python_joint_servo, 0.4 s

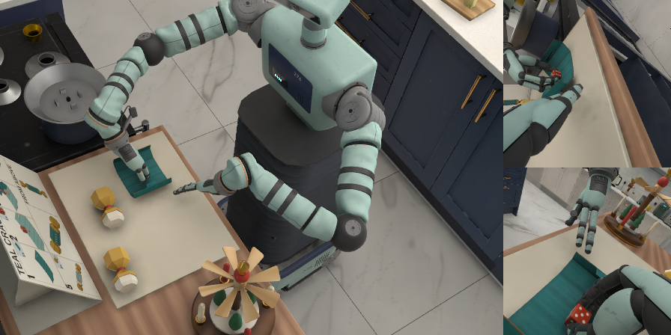R joints 77 34 -51 64 133 -95 -17, 555 -52 26, -23 1 -97, 3 100 0, 16, tips 13 24 104, 18 52 105, 3 52 105. L joints 59 58 -46 121 88 -85 23, 476 136 29, 19 22 -96, -41 90 13, 25, tips 47 -87 62, 22 -121 81, 4 -129 85. Torso joints 210. Base. Camera 1045 838 1433, -43 -42 -80, -79 60 11
right.servo_j([1.342, 0.594, -0.893, 1.114, 2.319, -1.656, -0.293])
right.gripper.move(0.016)
right.move_thumb(0.013, 0.024, 0.104)
right.move_index(0.018, 0.052, 0.105)
right.move_middle(0.003, 0.052, 0.105)
left.servo_j([1.033, 1.015, -0.796, 2.119, 1.531, -1.485, 0.405])
left.gripper.move(0.025)
left.move_thumb(0.047, -0.087, 0.062)
left.move_index(0.022, -0.121, 0.081)
left.move_middle(0.004, -0.129, 0.085)
torso.move(0.210)
base.move(0.000, 0.000, 0.000)

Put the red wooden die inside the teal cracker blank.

right.servo_j([1.342, 0.594, -0.894, 1.114, 2.318, -1.656, -0.293])
right.gripper.move(0.020)
right.move_thumb(0.013, 0.021, 0.105)
right.move_index(0.018, 0.054, 0.105)
right.move_middle(0.003, 0.054, 0.105)
left.move_thumb(0.047, -0.088, 0.062)
left.move_index(0.023, -0.121, 0.081)
left.move_middle(0.003, -0.129, 0.086)
